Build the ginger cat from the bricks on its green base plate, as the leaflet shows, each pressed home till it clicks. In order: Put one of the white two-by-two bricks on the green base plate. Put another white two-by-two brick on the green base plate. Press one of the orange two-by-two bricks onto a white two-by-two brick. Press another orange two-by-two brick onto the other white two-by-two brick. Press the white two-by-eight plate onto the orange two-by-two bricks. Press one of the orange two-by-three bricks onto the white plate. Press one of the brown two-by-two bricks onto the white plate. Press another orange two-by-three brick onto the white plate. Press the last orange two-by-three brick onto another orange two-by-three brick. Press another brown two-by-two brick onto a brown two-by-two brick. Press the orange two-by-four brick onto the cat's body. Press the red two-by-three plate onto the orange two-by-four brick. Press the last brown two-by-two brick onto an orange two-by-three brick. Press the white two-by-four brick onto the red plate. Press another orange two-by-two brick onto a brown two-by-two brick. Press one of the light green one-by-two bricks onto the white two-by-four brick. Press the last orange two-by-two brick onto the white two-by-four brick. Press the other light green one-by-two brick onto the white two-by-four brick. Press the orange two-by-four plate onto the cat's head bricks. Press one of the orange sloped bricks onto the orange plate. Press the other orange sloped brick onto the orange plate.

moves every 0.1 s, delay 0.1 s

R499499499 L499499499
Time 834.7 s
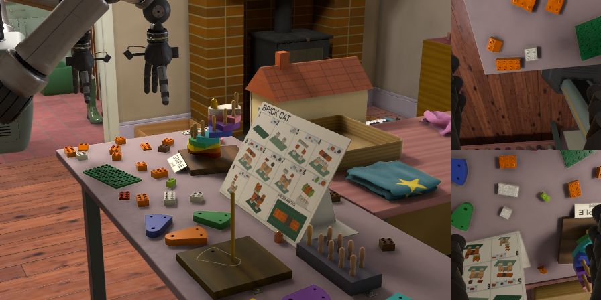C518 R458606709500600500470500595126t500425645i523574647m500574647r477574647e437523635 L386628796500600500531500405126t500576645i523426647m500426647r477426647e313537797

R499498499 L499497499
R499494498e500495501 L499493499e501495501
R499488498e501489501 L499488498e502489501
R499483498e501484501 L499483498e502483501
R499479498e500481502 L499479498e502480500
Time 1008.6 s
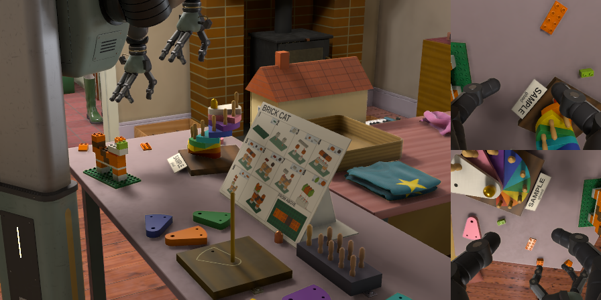C518 R479592771499600500426499432053t500464645i523603629m500535646r477602629e511499706 L431632800500600500574500568053t500536645i523404635m500465646r477398629e365529793

R503497501
hold
hold
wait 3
R498499498
hold
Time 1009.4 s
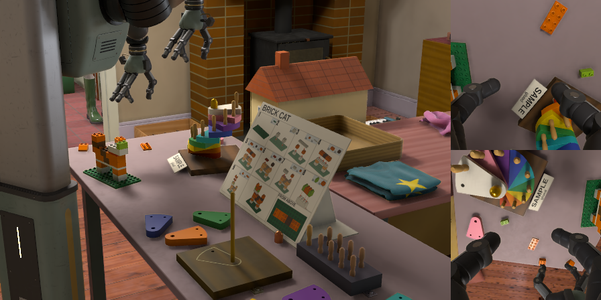C518 R480591772500600500426499432053t500464645i523603629m500535646r477602629e510498706 L431632800500600500574500568053t500536645i523404635m500465646r477398629e365529793

L499499499
R500500499
hold
B500501501
B500508511
B500520528
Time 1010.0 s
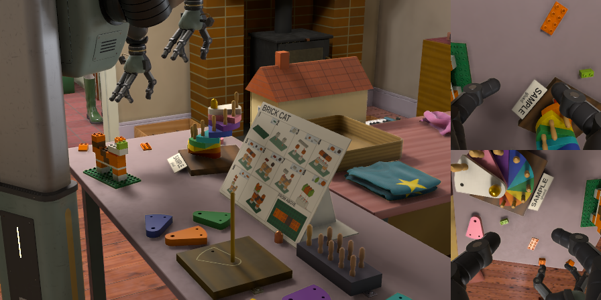C518 R479591772499600500427499432053t500464645i523603629m500535646r477602629e510498707 L431632800500600500573500568053t500536645i523404635m500465646r477398629e364529793

R495499501500500499500 B500530543
R490498503 B500533546
B500529539
B501517522
hold
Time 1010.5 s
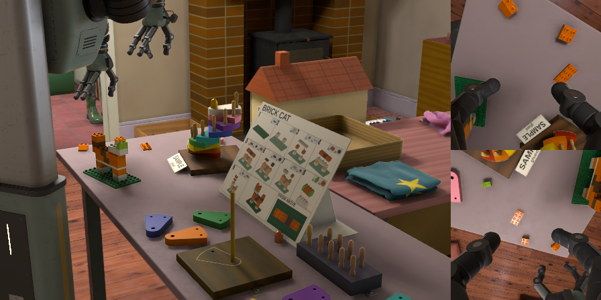C518 R446591791501600499437500422053t500464645i523603629m500535646r477602629e490498729 L394633812501600499563500578053t500536645i523404635m500465646r477398629e334529794

R514500493
hold
hold
hold
hold
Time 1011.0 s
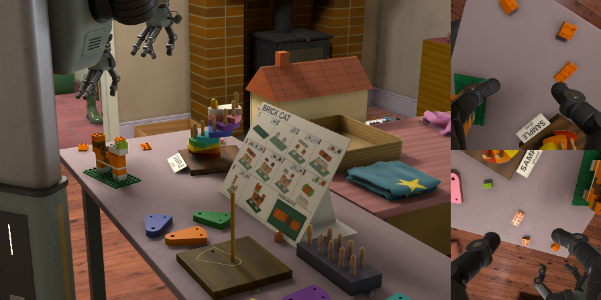C518 R451591789499600500437500422053t500464645i523603629m500535646r477602629e490498730 L399632810499600500563500578053t500536645i523404635m500465646r477398629e332529794

hold
hold
hold
hold
R500501499 L500501499
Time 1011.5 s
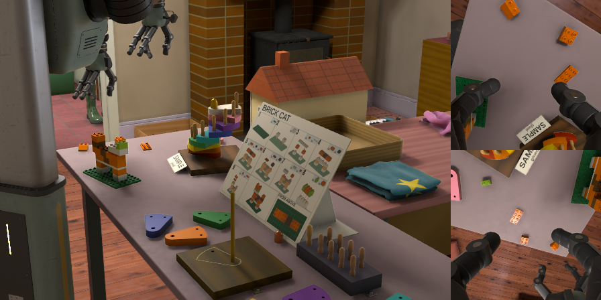C518 R449591790500600500437500422053t500464645i523603629m500535646r477602629e489498730 L397632810500600500563500578053t500536645i523404635m500465646r477398629e332529794

R498506499e498508502 L498506500e502508500
R498513499e498515502 L498513500e502515500
R499519499e498521502 L499519499e502520500
R500523499e499524502 L500523499e502524500
R501525498e499525503 L500525498e503525500
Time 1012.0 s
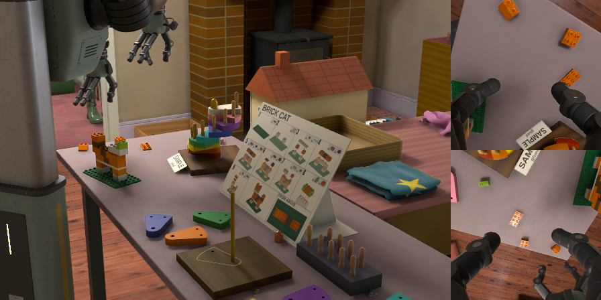C518 R449598790500600500437500422053t500464645i523603629m500535646r477602629e489504731 L396639811500600500563500578053t500536645i523404635m500465646r477398629e332534794

R501521498e499522502 L500521498e502522500
R500519499e499521502 L500519499e502521500
R499517499e498520502 L500517499e502519500
R499518498e498520502 L500518499e502520500
R500519498e499521501 L500518499e502520500
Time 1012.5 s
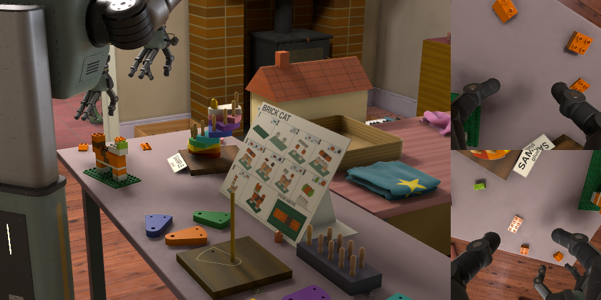C518 R449610790500600500437500422053t500464645i523603629m500535646r477602629e489515731 L397651811500600500563500578053t500536645i523404635m500465646r477398629e332546794

R501519499e499522501 L500519499e502521500
R500519499e498522502 L500519499e502522500
R500519499e498521502 L500519499e502521500
R500518499e498521502 L500518499e502520500
R500518499e498521501 L500518499e502521500
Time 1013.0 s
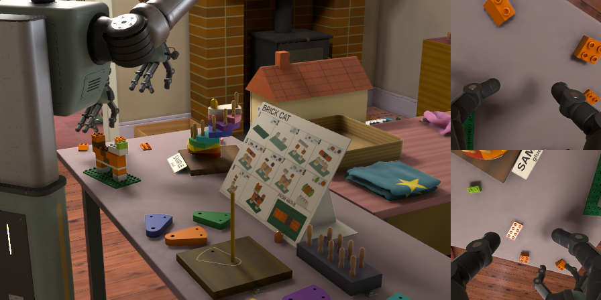C518 R449621790500600500437500422053t500464645i523603629m500535646r477602629e489527731 L397662811500600500563500578053t500536645i523404635m500465646r477398629e332557794

R500517498e498520501 L500517498e501520500
R500512498e498517500 L499512498e501516500
R500505499 L500505499
hold
L500499499
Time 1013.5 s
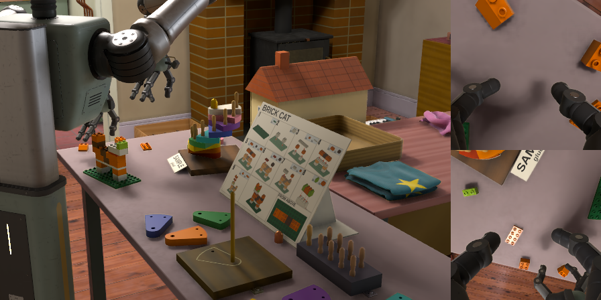C518 R449627790500600500437500422053t500464645i523603629m500535646r477602629e489535730 L397669811500600500563500578053t500536645i523404635m500465646r477398629e332566794

hold
hold
R500499499500502500500 L500498499
R500499498500504500500e496496501 L500496500500502500500
R499497498500508500500e494493500 L501493501500504500500
R500495499500513500500 L502490504499505501500
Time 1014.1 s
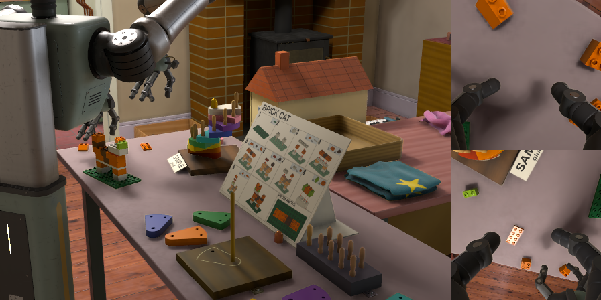C518 R449627790500600500436500423053t500464645i523603629m500535646r477602629e488534730 L397668811500600500563500578053t500536645i523404635m500465646r477398629e332565794

R500493501500519500500 L505488510499506501500
R501492504500525501500e494497502 L509489517499507501500
R501493509500529501500e490494503 L512494524499508501500
R500493513500531500500 L514498529499508501500
R500497518500532500500 L515505529499508501500
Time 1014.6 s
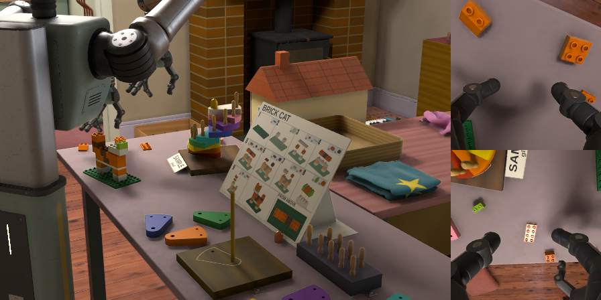C518 R449624792499600499411499455053t500464645i523603629m500535646r477602629e486531730 L400663819498600498573503569053t500536645i523404635m500465646r477398629e339562794

R501503523500532501500e485510514 L513512527499508501500
R502510525500533501500e481510515 L510515521500507501500
R503514526501533500500 L507515514500506501500
R506519523501532500500 L504513507500505501500
R510522520501532501500 L502510502500504501500
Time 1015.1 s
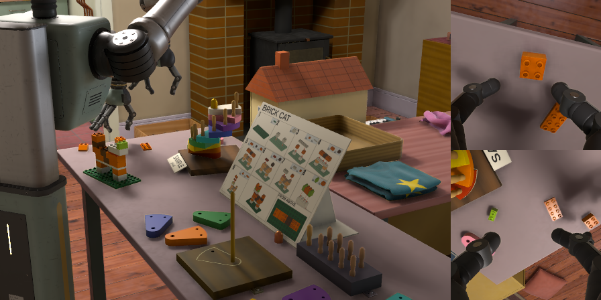C518 R450627805498600500401498516053t500464645i523603629m500535646r477602629e478537737 L406669832495600496581506558053t500536645i523404635m500465646r477398629e356567792

R514525516501533500500 L500506500
R516526511501533500500 L500503499500501500500
R518527507501533500500 L499502498
R521527503502532500500 L499501498
R521527500502532500500e510523501
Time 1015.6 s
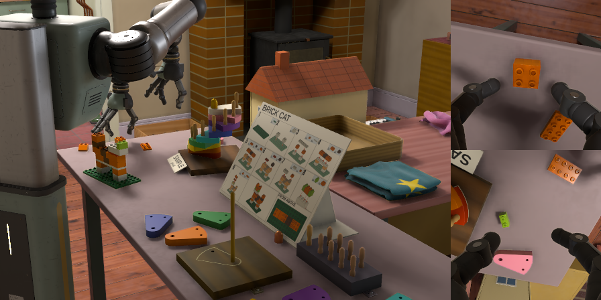C518 R457640814497600502425497566053t500464645i523603629m500535646r477602629e478551742 L407673833494600496584507554053t500536645i523404635m500465646r477398629e359570791

R520527499501532501500e509522500
R519528499501532500500e508525500
R517528499501533500500e504525501
R513526499501533500500
R510524498501532500500
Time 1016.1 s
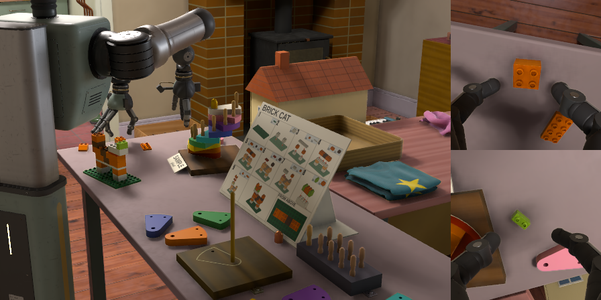C518 R469657815499600505484495599053t500464645i523603629m500535646r477602629e484564742 L407673833494600496584507554053t500536645i523404635m500465646r477398629e359570791

R508522498502531499500
R506519498502530499500
R503514498501526500500
R501511498500521500500
R499507499501515499500
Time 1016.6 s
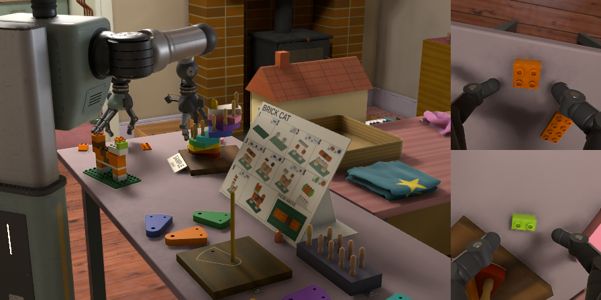C518 R473669815502600506540494591053t500464645i523603629m500535646r477602629e485574741 L407673833494600496584507554053t500536645i523404635m500465646r477398629e359570791

R499504499501510499500
R500503498500505500500
hold
R499500499500500500500
R499500499
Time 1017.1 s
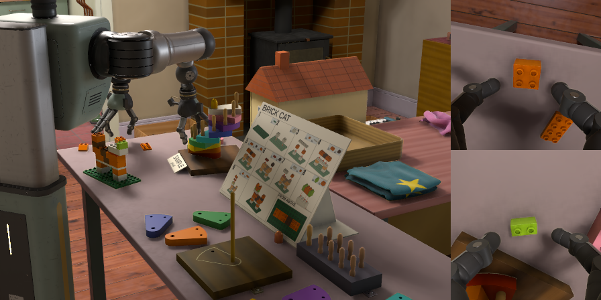C518 R473672815504600505555493583053t500464645i523603629m500535646r477602629e484577742 L407673833494600496584507554053t500536645i523404635m500465646r477398629e359570791

hold
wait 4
R499499499 L498499498
hold
hold
R499499498 L499499499
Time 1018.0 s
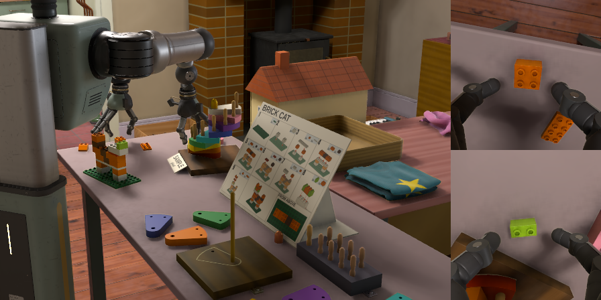C518 R473672815504600506555493583053t500464645i523603629m500535646r477602629e484577742 L407673833494600496584507554053t500536645i523404635m500465646r477398629e359570791

hold
L499503499t500497500i500493494m500503500
L499509498501499500500t500493500m500507500
L500513498t500490500m500510500
L500512499t500489500m500511500
L499508499t500489500m500511500
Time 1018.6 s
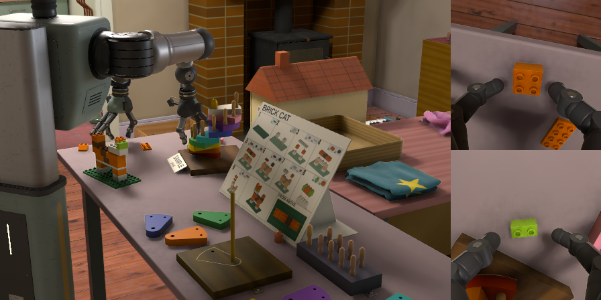C518 R473672815504600505555493583053t500464645i523603629m500535646r477602629e484577742 L407677833494600496583507555043t500531645i523400632m500471647r477398629e359572791

L499504499t500497500m500505499
Lt500489497i500501500m500517494r500502502
Lt500481492i500503503m500530486r500505504
Lt500475489i500506505m500537481r500508506
Li500506505m500535482r500507505
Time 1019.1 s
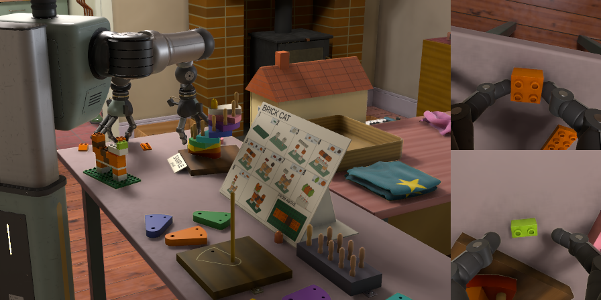C518 R473672815504600506555493583053t500464645i523603629m500535646r477602629e484577742 L407679833494600496583507555026t500523644i523402633m500480646r477400631e360574791

Li500506505m500536482r500506505
L499497498t500476490i500505504r500507504
L499493498r500507504
L499487498i500502501r500507504
L500480495500499500500r500507504
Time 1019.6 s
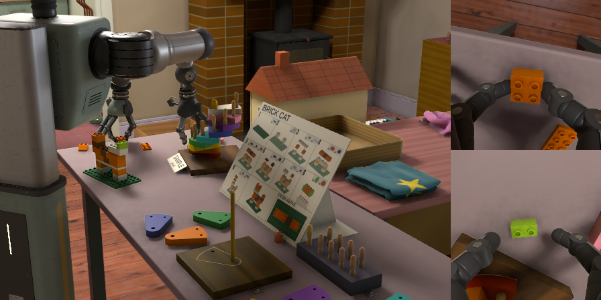C518 R473672815504600505555493583053t500464645i523603629m500535646r477602629e484577742 L407678833494600496583507555025t500523644i523410639m500480646r477411639e360573791

L500474492i500502501r500507504
L501469487500499500500i500504502r500507504
L501465480499498500500
L503464472499498500500i500505503r500504501
L504467465500498501500i500505502r500502500e491471498
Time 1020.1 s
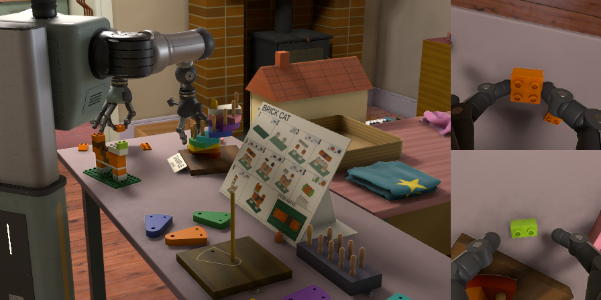C518 R473672815504600505555493583053t500464645i523603629m500535646r477602629e484577742 L407664828495600496582507557025t500523644i523414641m500480646r477420645e354563792

L504470459e494469496
L505474456500499501500e495473495
L505479453499498500500i500504502e496480496
L506483452499498500500e499485496
L506486451500498500500e504483494
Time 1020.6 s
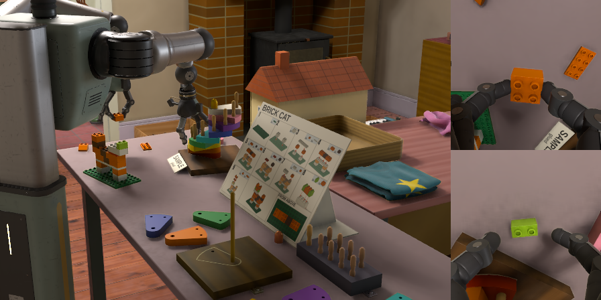C518 R473672815504600505555493583053t500464645i523603629m500535646r477602629e484577742 L410650808494600497580507559025t500523644i523419644m500480646r477422645e348548791

L506487450e507485494
L506488449499498501500e508491496
L506491450e510496497
L506493450500499500500
L507493450500498500500
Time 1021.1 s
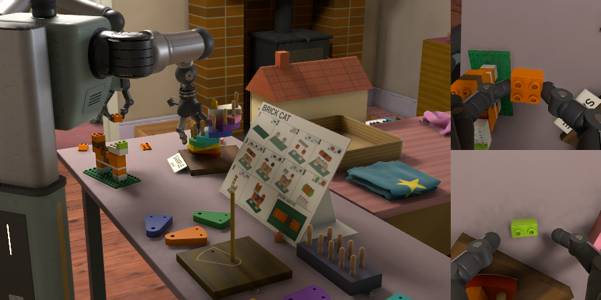C518 R473672815504600505555493583053t500464645i523603629m500535646r477602629e484577742 L414642778494600496578507562025t500523644i523423646m500480646r477422645e350541788

L507495450
L506497450499498500500
L506500452
L505504457500499500500
L504508463500498500500e523505493
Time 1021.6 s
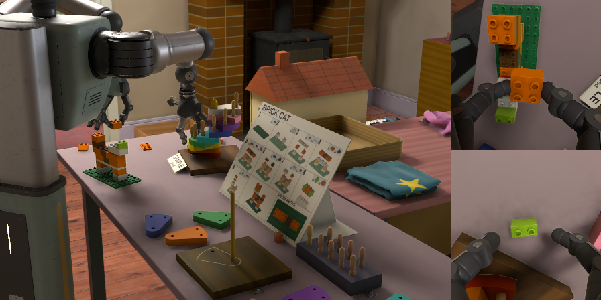C518 R473672815504600505555493583053t500464645i523603629m500535646r477602629e484577742 L418640754495600495576507565025t500523644i523423646m500480646r477422645e361542785

L503511472
L502511481500499500500
L501511489
L500508494
L499505498
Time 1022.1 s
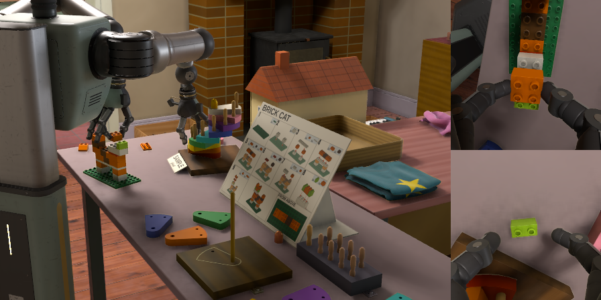C518 R473672815504600506555493583053t500464645i523603629m500535646r477602629e484577742 L420646738494600496574507567025t500523644i523423646m500480646r477422645e371545782

L499502499
hold
hold
L499499499500499500500
hold
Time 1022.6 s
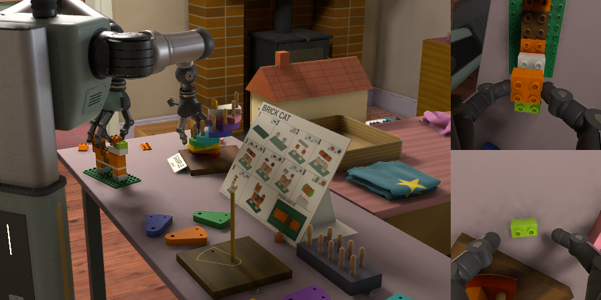C518 R473672815504600506555493583053t500464645i523603629m500535646r477602629e484577742 L420648737495600495574507567025t500523644i523423646m500480646r477422645e372546782

hold
L501500499500500499500
L503500497
L503501497500499499500
L503502498
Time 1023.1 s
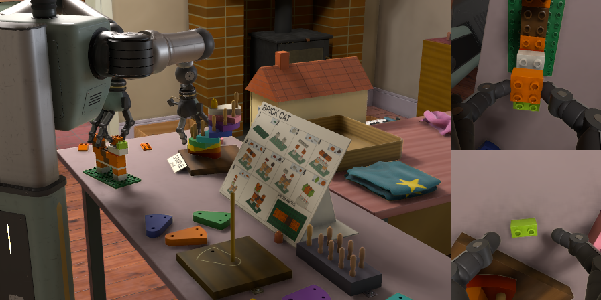C518 R473672815504600505555493583053t500464645i523603629m500535646r477602629e484577742 L421648737495600495574507567025t500523644i523423646m500480646r477422645e372547782

L501503499
L500503499
L499502499
L499501499
hold
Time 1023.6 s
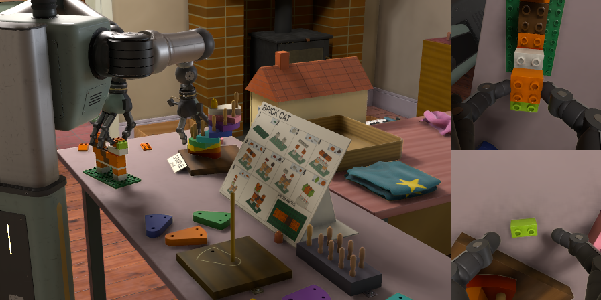C518 R473672815504600506555493583053t500464645i523603629m500535646r477602629e484577742 L422650736496600495573506568025t500523644i523423646m500480646r477422645e373548782

L499500499
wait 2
L499504499
L499507499499500499500
L499508499
L499508499
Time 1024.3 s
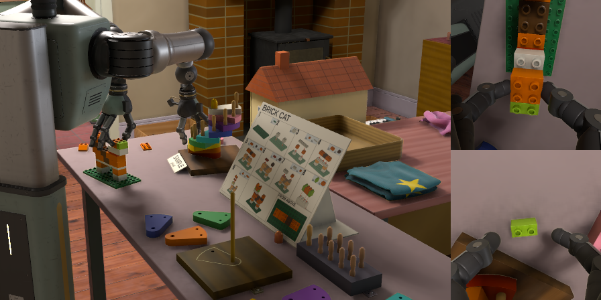C518 R473672815504600506555493583053t500464645i523603629m500535646r477602629e484577742 L422651736497600494573506568024t500522644i523423646m500480645r477422645e373549783

L499508499
R500499499
hold
hold
R502506498t500503500m500497500 L499505499t500488496m500520493
R503512496t500507500m500493500 L499502499t500501500m500501500
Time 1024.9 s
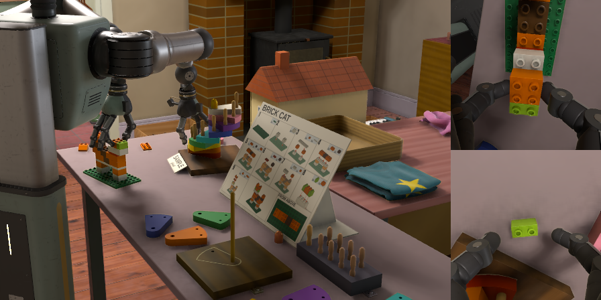C518 R473672815504600506555493583053t500464645i523603629m500535646r477602629e483577742 L422651737497600494573506568024t500522643i523423646m500480645r477422645e373549783

R502514496t500510500m500490500 L499501499m500500501
R500511498t500512500m500489500 L499500498m500501500
R499506499t500512500m500489500 Lt500501500m500501500
R499502499t500507498i500498502m500490497r500499501 L499499499t500501500i500498499m500499500r500498499
Rt500499500i500501500m500499500r500501500 L499498499t500505501i500495498m500494500r500495498
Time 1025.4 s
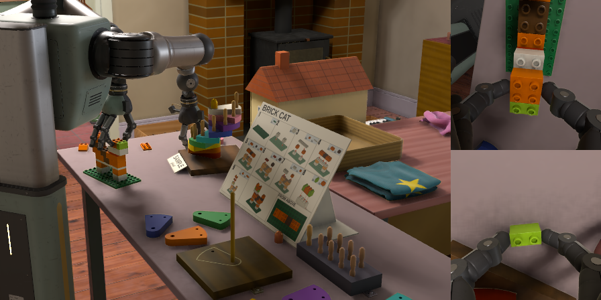C518 R474678814504600505555493583028t500476645i523603629m500522647r477602629e483581742 L422651736497600494573506568029t500524643i523423646m500477646r477422645e373549783

Rt500509497i500498502m500485495r500498502 L499496499t500511501i500486492m500489500r500486493
Rt500520493i500495504m500472488r500494505 L498492500t500514501i500485491m500489500r500484491
Rt500527489i500492506m500463481r500492507 L496488502t500509500i500487491r500487491
R499498499i500493505r500493505 L492484507t500504500i500488491r500488491
R499495499i500496503m500463481r500495503e497495502 L487483512501500499500i500491493
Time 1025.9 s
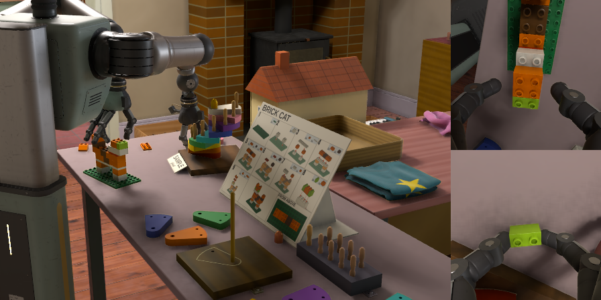C518 R474679814504600505555493583025t500478644i523593637m500520646r477595636e483581742 L421647737497600494573506568052t500536644i523407636m500466646r477406635e371547783

R499492499500498500500i500498501r500496503 L479485518i500494496
R498488498500495500500r500493504 L473490524i500496497r500497498
R495485497500490500500 L469496529501500500500e457494511
R491481497500485500500i500502498r500496502 L466500532e455497509
R485477496500480500500r500496502 L464504532501500500500i500498498e453501508
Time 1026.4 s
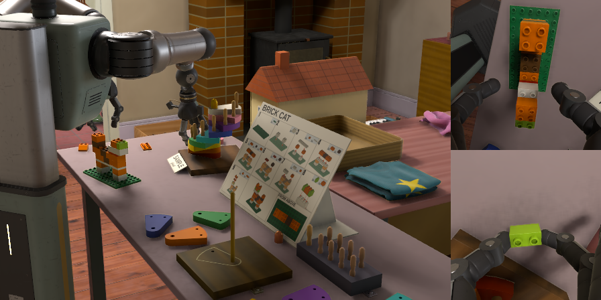C518 R473673814503600506546493589025t500478644i523585642m500520646r477585642e485577742 L408642750498600496574504568053t500536644i523400631m500465646r477397629e353542787

R478475494500475500500r500495503 L464506533501500499500
R469474492500472500500 L465507533
R462473490500470500500 L465509533501500500500
R458475489499470500500 L465510532
R456478488499469501500 L466509532502500500500
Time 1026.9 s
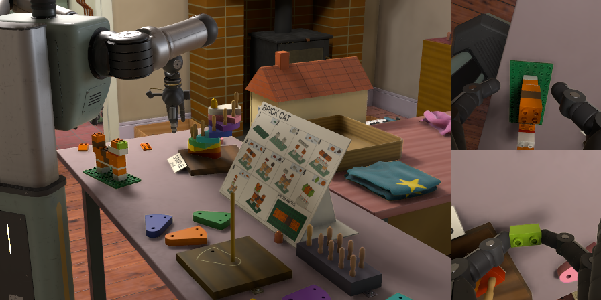C518 R457659810500600507497493600025t500478644i523584643m500520646r477581644e487567741 L388646769499600497574503568053t500536644i523400631m500465646r477398629e327545790

R455480487499469501500e486482505 L469508530e464505494
R456481484500470500500 L472507527501500499500
R456481480500469500500 L476506522
R459482476500469500500 L481505517502500500500
R464483470499469501500 L487504513
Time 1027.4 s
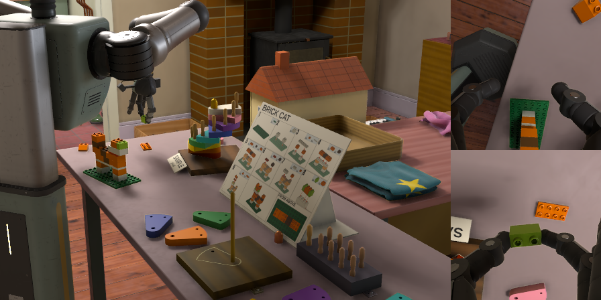C518 R432649802496600506441493580025t500478644i523584643m500520646r477580645e480557743 L372650785500600498574501568053t500536644i523400631m500465646r477398629e306549787

R470484465499470501500 L492502508
R475485460500470501500e502483495 L495500504
R481486456500470500500 L498500501
R487488452499469500500
R492490450499469501500
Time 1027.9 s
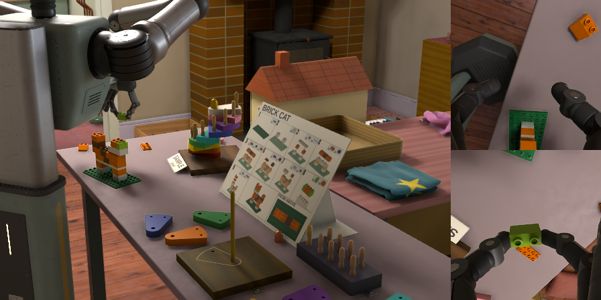C518 R418641784494600504408493540025t500478644i523584643m500520646r477580645e480548741 L369651788500600499574501567053t500536644i523400631m500465646r477398629e302551786

R497492449499470501500 L501499499
R499495449499470500500
R499499451499469500500e508493493
R500503454499469500500e506494494 L500499499
R500508461499471500500e503499498
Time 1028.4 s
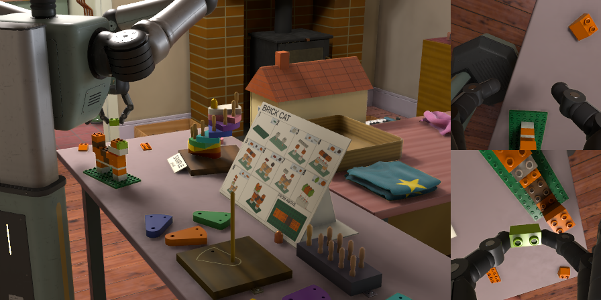C518 R416638754493600499403493476025t500478644i523584643m500520646r477580645e487543736 L369652788500600500574501568053t500536644i523400631m500465646r477398629e302551786

R501511469499473500500
R501512479499477500500
R500512487500482500500
R500510493500488501500
R500508496500493500500
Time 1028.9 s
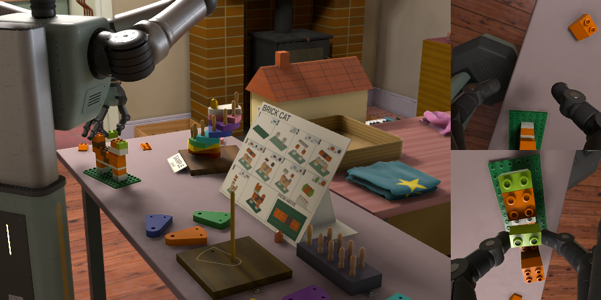C518 R416645742495600496423493437025t500478644i523584643m500520646r477580645e487544736 L369652789500600500574501568053t500536644i523400631m500465646r477398629e302551786

R501505498500496500500
R500502499
hold
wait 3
R501500499 L501499499
R502500499
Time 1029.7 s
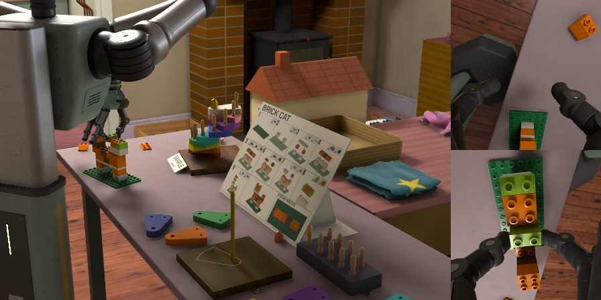C518 R415647742495600495426493433025t500478644i523584643m500520646r477580645e486546737 L369652788500600500574501568053t500536644i523400631m500465646r477398629e302551786

hold
L501499499
hold
hold
R501502498502499500500
R502504497503499501500
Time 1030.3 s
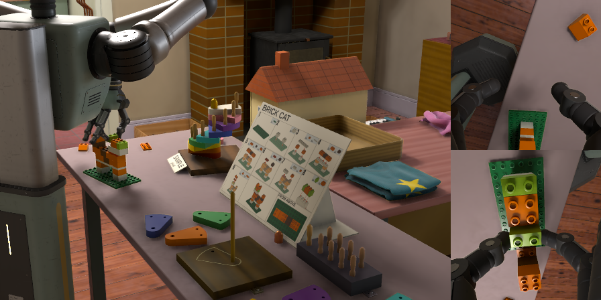C518 R416647742495600496426493433025t500478644i523584643m500520646r477580645e487546737 L369652789500600500574501568053t500536644i523400631m500465646r477398629e302551786

R502504497502499501500
R501502498
R500502499
R500502499
hold
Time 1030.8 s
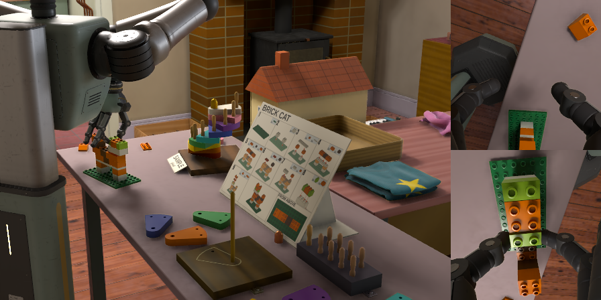C518 R416649741494600498427494432025t500478644i523584643m500520646r477580645e487548737 L369651789500600500574501568053t500536644i523400631m500465646r477398629e302551786

hold
R501503499502500501500
R501506499503501501500
R501507499
R501506499
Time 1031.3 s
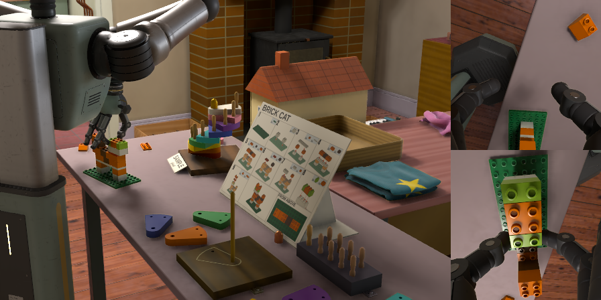C518 R416650741493600500427495432024t500478644i523584643m500520646r477580645e488549737 L369651789500600500574501568053t500536644i523400631m500465646r477398629e302551786

R501506499
hold
R500506499
hold
Lt500501501
Lt500506502m500494502
Lt500519504m500481503
Lt500527503i500497497m500469502
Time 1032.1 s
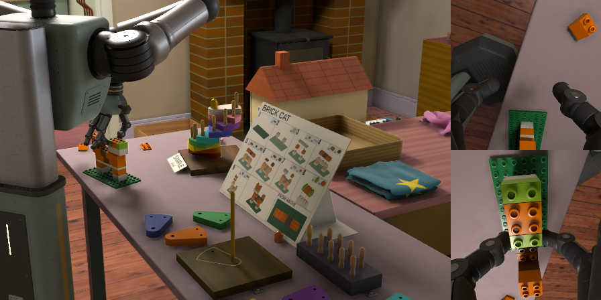C518 R416650741493600501426495432024t500478644i523584643m500521646r477580645e488549737 L369652788500600500574501568056t500538645i523400631m500464647r477398629e302551786

Lt500532499m500468498
Lt500522498m500478497
Li500496497
Lt500508497
Li500498498
